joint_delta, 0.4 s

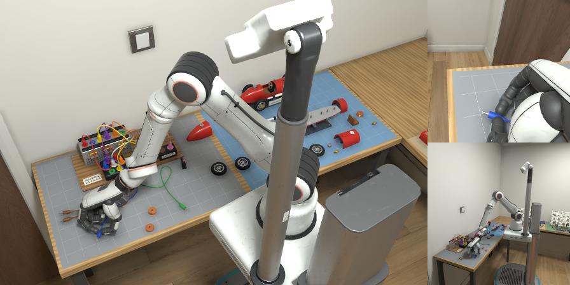R joints -39 41 118 -49 -32 68, 412 454 3, -28 25 -93, 67 74 0, 0, tips 25 51 154, 26 78 156, 9 61 92, -14 58 83, -30 58 75. Torso joints 579. Base. Camera -463 567 1269, 58 -36 -73, -54 -84 -1

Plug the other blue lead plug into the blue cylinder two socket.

R498406591733442257500t501505498i501495498m500502497r500502498l500500498 B500500500
